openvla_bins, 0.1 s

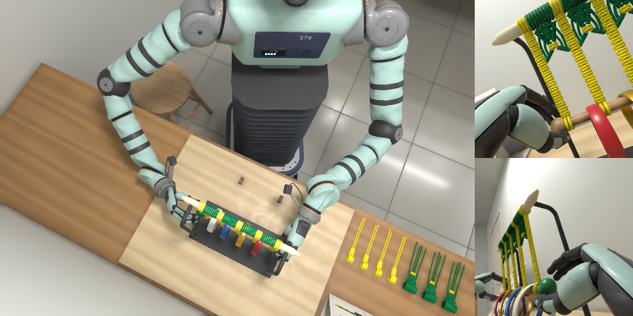R -110 151 956, 94 34 1, -20 56 -80, 33, tips 13 16 105, 18 62 105, 4 62 105. L 110 251 925, -54 62 57, 13 -60 79, 17, tips 13 -25 104, 18 -54 105, 3 -55 105. Base. Camera 1895, 0 -30 -95

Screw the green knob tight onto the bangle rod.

128 128 128 89 108 135 105 128 128 128 128 128 128 128 128 128 128 128 128 128 128 128 8 128 128 128 128 128 128 128 128 128 128 128 128
